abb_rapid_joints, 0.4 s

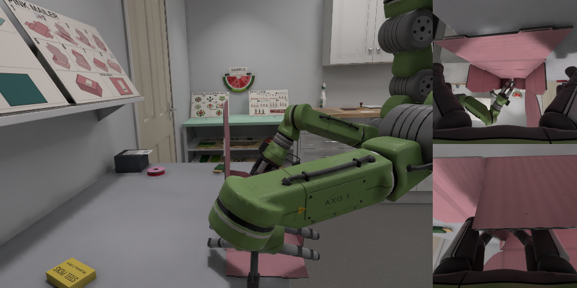R joints -13 -16 34 93 21 -93 -50, 544 -116 894, 54 1 -84, -1 100 0, 0, tips 18 -3 146, 18 9 146, -18 5 146, -18 -7 145. L joints 23 33 17 34 100 -143 -150, 550 221 897, -13 -75 -64, 99 -17 0, 126, tips 18 100 127, 18 -102 129, -18 -102 129, -18 102 129. Torso joints 759. Base. Camera 587 725 1215, 9 -97 -22, -100 -8 -4
T_ROB_R: MoveAbsJ [-13.4,-16.3,33.9,92.6,21.1,-93.4,-49.7], vmax, fine, tool0;
T_ROB_R: g_MoveTo 0.0;
T_ROB_R: Set_thumb [18.0,-3.3,146.1];
T_ROB_R: Set_index [18.4,9.2,146.2];
T_ROB_R: Set_middle [-18.4,5.2,145.7];
T_ROB_R: Set_ring [-18.4,-7.3,145.5];
T_ROB_L: MoveAbsJ [22.8,33.2,17.3,34.1,99.7,-143.2,-150.2], vmax, fine, tool0;
T_ROB_L: g_MoveTo 126.1;
T_ROB_L: Set_thumb [18.4,100.4,127.3];
T_ROB_L: Set_index [18.4,-101.8,128.9];
T_ROB_L: Set_middle [-18.4,-102.1,128.9];
T_ROB_L: Set_ring [-18.4,101.6,129.0];
Set_torso [758.8];
Set_base [0.0,0.0,0.0];

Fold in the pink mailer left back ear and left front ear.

T_ROB_R: MoveAbsJ [-13.4,-16.2,33.4,92.2,20.7,-92.7,-50.0], vmax, fine, tool0;
T_ROB_R: g_MoveTo 0.5;
T_ROB_R: Set_thumb [19.4,18.9,132.0];
T_ROB_R: Set_index [16.4,-25.8,123.2];
T_ROB_R: Set_middle [-20.4,-26.8,124.6];
T_ROB_R: Set_ring [-20.4,23.7,126.5];
T_ROB_L: MoveAbsJ [19.7,21.6,26.2,40.9,102.6,-143.8,-143.4], vmax, fine, tool0;
T_ROB_L: Set_thumb [18.4,101.0,126.7];
T_ROB_L: Set_index [18.4,-102.8,128.2];
T_ROB_L: Set_middle [-18.4,-101.9,128.6];
T_ROB_L: Set_ring [-18.4,101.9,128.5];
Set_base [0.0,-0.2,0.0];
